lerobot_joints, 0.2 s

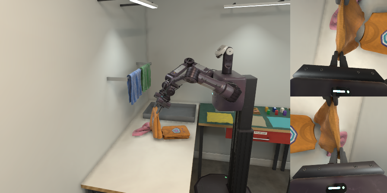R joints 119 38 -126 101 -42 1 -127, 610 -131 1047, 46 24 -86, 86 12 50, 7. L joints 118 5 -121 90 -62 -2 93, 585 9 1046, 49 7 -87, -86 -13 -49, 6. Torso joints 774. Base. Camera 534 1631 1713, 9 -95 -31, -100 -8 -4
{"right_j1.pos": 118.9, "right_j2.pos": 38.1, "right_j3.pos": -126.4, "right_j4.pos": 100.8, "right_j5.pos": -42.2, "right_j6.pos": 0.9, "right_j7.pos": -127.3, "right_grip.pos": 7, "left_j1.pos": 118.3, "left_j2.pos": 4.7, "left_j3.pos": -121.3, "left_j4.pos": 90.3, "left_j5.pos": -62.4, "left_j6.pos": -1.6, "left_j7.pos": 93.1, "left_grip.pos": 6, "t1.pos": 774.4, "forward.pos": 0.0, "left.pos": 0.0, "turn_left.pos": 0.0}

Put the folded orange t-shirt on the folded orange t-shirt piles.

{"right_j1.pos": 115.8, "right_j2.pos": 42.4, "right_j3.pos": -123.9, "right_j4.pos": 105.8, "right_j5.pos": -43.4, "right_j6.pos": -4.4, "right_j7.pos": -128.5, "right_grip.pos": 7, "left_j1.pos": 117.4, "left_j2.pos": 4.5, "left_j3.pos": -121.0, "left_j4.pos": 95.0, "left_j5.pos": -63.0, "left_j6.pos": -5.1, "left_j7.pos": 97.5, "left_grip.pos": 4, "t1.pos": 775.7, "forward.pos": 0.1, "left.pos": 0.1, "turn_left.pos": 0.0}
